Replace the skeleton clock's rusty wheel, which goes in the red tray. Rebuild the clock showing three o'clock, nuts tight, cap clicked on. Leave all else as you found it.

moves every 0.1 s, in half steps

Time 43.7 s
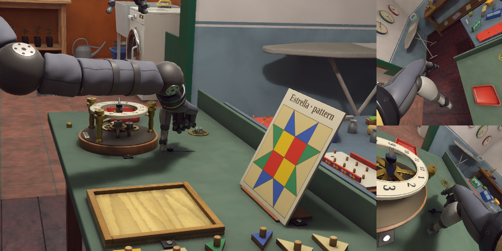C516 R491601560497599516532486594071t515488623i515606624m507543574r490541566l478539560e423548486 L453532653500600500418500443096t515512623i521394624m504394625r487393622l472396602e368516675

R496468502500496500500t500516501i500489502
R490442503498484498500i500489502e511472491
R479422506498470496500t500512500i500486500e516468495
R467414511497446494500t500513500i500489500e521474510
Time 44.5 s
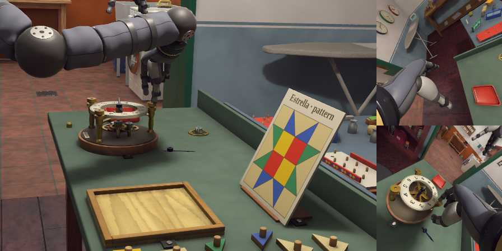C516 R476574565496599509451490587023t515521624i515576625m507543574r490541566l478539560e431541493 L453532653500600500418500443096t515512623i521394624m504394625r487393622l472396602e368516675

R440474521496406496500t500498500i500498500
R440484523496404496500t500503499i500494499m500500499r500500499l501500499e535480559
R440492523496406498500t500501500i500497500m500500501r500499500l501500500e536458547
R444506519496414500500t500504500i500496500e531458541
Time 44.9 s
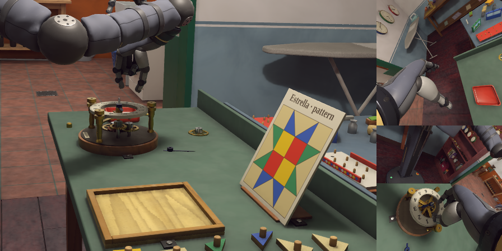C516 R463571569495600503406494535018t515524624i515570625m507543574r490540565l479539559e439536505 L453532653500600500418500443096t515512623i521394624m504394625r487393622l472396602e368516675

R455520514498428502500t500499500i500501500m500500501r500500501e523470536
R473526508500456502500t500506499i501494499m500500499r500500499l500500499e514480521
R488528503500482502500t500501500i500497500m500501500r500500501l499500500e505488507
R496518500t500504499i500496499m500500499r500500499l500500499e502494502
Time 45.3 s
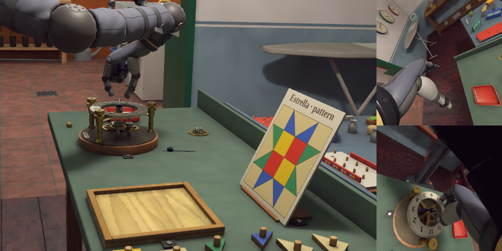C516 R458577571493600500400493507013t515527624i516567625m507543574r490540566l478539559e442532509 L453532653500600500418500443096t515512623i521394624m504394625r487393622l472396602e368516675

R500506500500500500500t501509498i501492498m500500497r500501498l500501498
Rt500501500i500499500m499500500r500501500l501500500
Rt500504500i500496500m500500499r500500499l501500500
Rt499494502i499505502m500500502r500500502l500500501
Rl500500501
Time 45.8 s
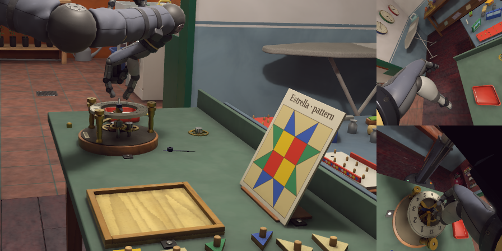C516 R458577571493600501400493507007t516531624i516563625m506543573r490540565l479539559e442531510 L453532653500600500418500443096t515512623i521394624m504394625r487393622l472396602e368516675

Rr500500501
hold
hold
R498514500500498500500e502496500
